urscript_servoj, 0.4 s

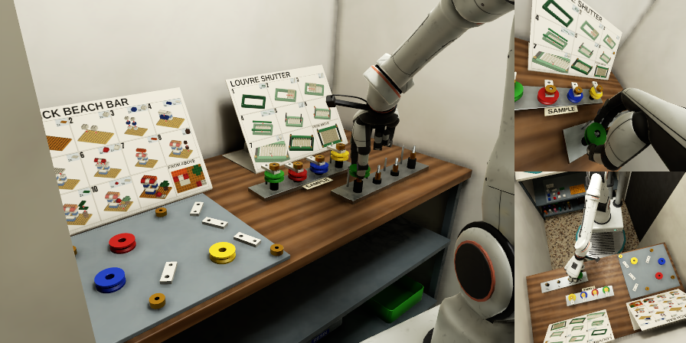R joints 19 3 121 -36 24 36, 582 -204 910, 2 -1 -100, 80 -60 2, 46, tips 22 32 177, 34 100 178, 9 99 178, -14 60 80, -31 59 73. Torso joints 427. Base. Camera -155 471 1330, 81 -41 -41, -45 -89 -1
servoj([0.3388, 0.0567, 2.1173, -0.6316, 0.4215, 0.6316])
rq_move(169)
set_thumb([0.022, 0.032, 0.177])
set_index([0.034, 0.100, 0.178])
set_middle([0.009, 0.099, 0.178])
set_ring([-0.014, 0.060, 0.080])
set_little([-0.031, 0.059, 0.073])
set_torso([0.427])
set_base([0.000, 0.000, 0.0000])

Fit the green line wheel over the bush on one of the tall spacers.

servoj([0.3393, 0.0617, 2.1189, -0.6382, 0.4141, 0.6421])
rq_move(196)
set_thumb([0.022, 0.044, 0.175])
set_index([0.033, 0.095, 0.177])
set_middle([0.009, 0.093, 0.177])
set_ring([-0.015, 0.060, 0.079])
set_little([-0.030, 0.059, 0.073])
set_base([0.000, 0.000, -0.0001])
